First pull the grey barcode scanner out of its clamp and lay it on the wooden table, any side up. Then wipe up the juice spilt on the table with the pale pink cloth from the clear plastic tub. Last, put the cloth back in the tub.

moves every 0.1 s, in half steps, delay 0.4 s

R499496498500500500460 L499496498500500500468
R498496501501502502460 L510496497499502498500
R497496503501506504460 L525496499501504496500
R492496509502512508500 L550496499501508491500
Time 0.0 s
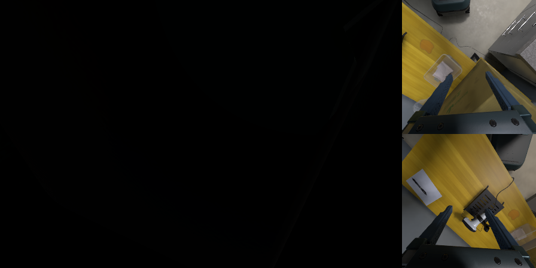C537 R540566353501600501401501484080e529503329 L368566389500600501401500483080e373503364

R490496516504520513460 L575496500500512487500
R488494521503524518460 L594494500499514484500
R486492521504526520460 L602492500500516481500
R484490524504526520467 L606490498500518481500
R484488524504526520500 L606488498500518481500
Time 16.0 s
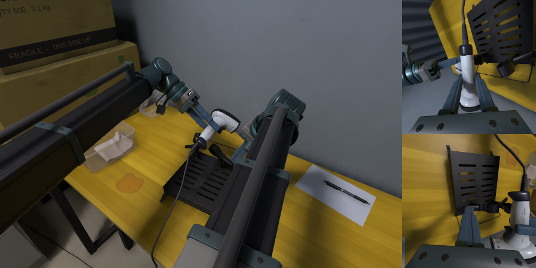C537 R528613375465590527428456554000e539556335 L513597391570564469455574550028e462556386

R497470499e496472508 L499474498e506472500
R497488499
L497498499
hold
hold
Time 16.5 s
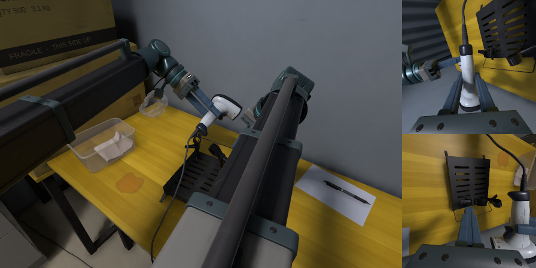C537 R528602375465590526428456554000e539545336 L513586391570565470454573551028e462545386

hold
hold
hold
hold
hold
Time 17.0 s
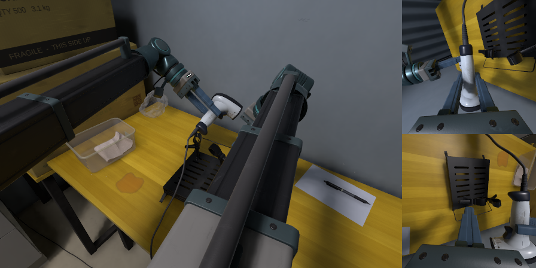C537 R528602375465590526428456554000e539545336 L513586391570565470455573551028e462545386

hold
hold
hold
hold
R513494494503500497500 L506502492503500503500
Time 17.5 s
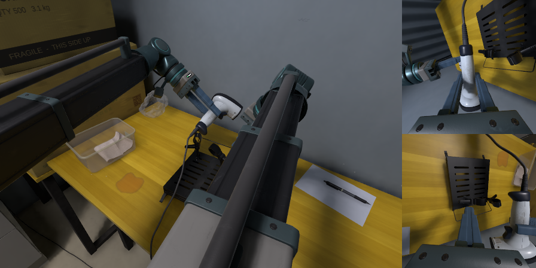C537 R528602375465590526428456554000e539545336 L513586391570565470455573551028e462545386

R530494489509500495500 L514506485506498505500
R555492481516502491500 L526514475511498507500
R574490477521504487500 L535520470514498512500
R588484475524504484500 L541522464515496514500
R592480473526504483540 L543524464517494516500
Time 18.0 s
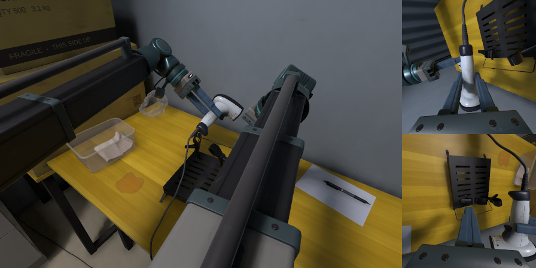C537 R532602374467590529427456553000e541545333 L515587390569566471453572551028e464545383

R594478473526504483540 L543522464517494516500
R594474473526504483540 L543520464515492514500
R594472473526504483540 L538522467518490517500
R592468473526504483540 L533522471521490519500
R592464473526504483540 L530520474523490520500
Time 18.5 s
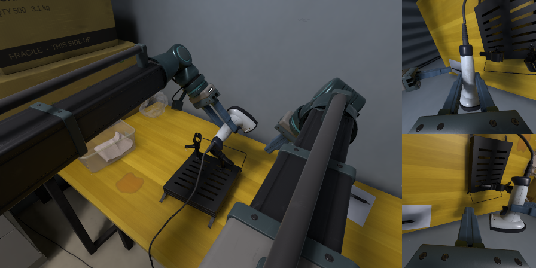C537 R559598367482584552422456545000e553545316 L528595380559579486441555559028e478545367

R590462474526504483528 L528516477523488520500
R585460476524504484500 L528512477523488520500
R576462476523504487500 L526508477523488520500
R557468480517502488500 L526504477524490524500
R536478487512502492500 L526500477524488524500
